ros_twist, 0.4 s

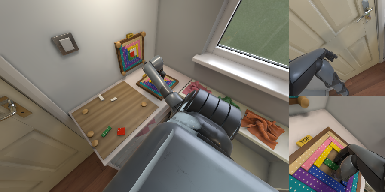R 432 -619 35, 0 23 -97, -1 -97 -23, 27, tips 16 25 124, 26 69 125, 6 68 125, -13 42 60. L 495 471 236, 0 0 -100, -100 0 0, 96, tips 17 13 122, 29 -106 123, 6 -107 125, -18 -107 121. Base. Head -50 51. Camera 99 -59 639, 40 -48 -78, -77 -64 0

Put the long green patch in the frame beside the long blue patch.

right_twist: {linear: {x: 0.001, y: 0.041, z: 0.003}, angular: {x: 0.01, y: 0.00, z: 0.00}}
right_gripper: {position: 0.027}
right_thumb: {thumb_x: 0.000, thumb_y: 0.000, thumb_z: 0.000}
right_index: {index_x: 0.000, index_y: 0.000, index_z: 0.000}
right_middle: {middle_x: 0.000, middle_y: 0.000, middle_z: 0.000}
right_ring: {ring_x: 0.001, ring_y: -0.003, ring_z: 0.013}
left_twist: {linear: {x: 0.000, y: 0.000, z: 0.000}, angular: {x: 0.00, y: 0.00, z: 0.00}}
left_gripper: {position: 0.096}
left_thumb: {thumb_x: 0.000, thumb_y: 0.000, thumb_z: 0.000}
left_index: {index_x: 0.000, index_y: 0.000, index_z: 0.000}
left_middle: {middle_x: 0.000, middle_y: 0.000, middle_z: 0.000}
left_ring: {ring_x: 0.000, ring_y: 0.000, ring_z: 0.000}
cmd_vel: {linear: {x: 0.000, y: 0.000}, angular: {z: 0.000}}
head: {pan: 0.00, tilt: 0.00}
